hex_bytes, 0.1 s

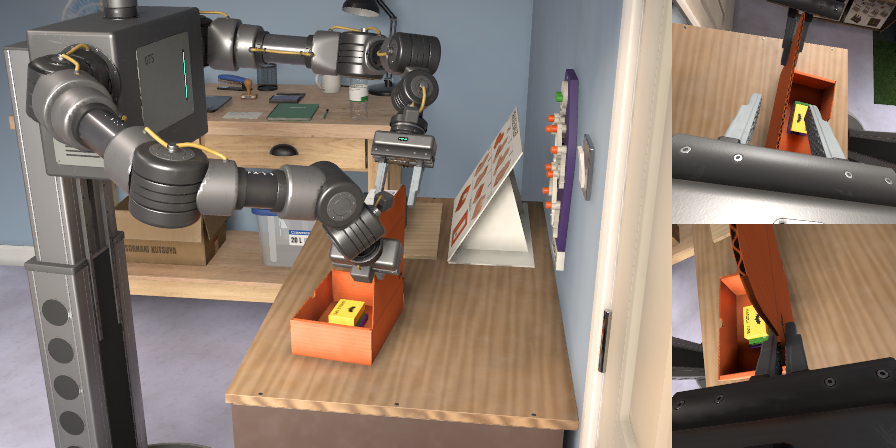R 58 612 1355, 19 67 72, 96 4 -29, 6. L 97 516 1459, -21 80 -57, -95 -3 30, 50. Base. Camera 785, -1 36 93, 100 2 0

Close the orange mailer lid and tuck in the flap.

800800800800800800FEE8A77B280E8058488078A7800800800
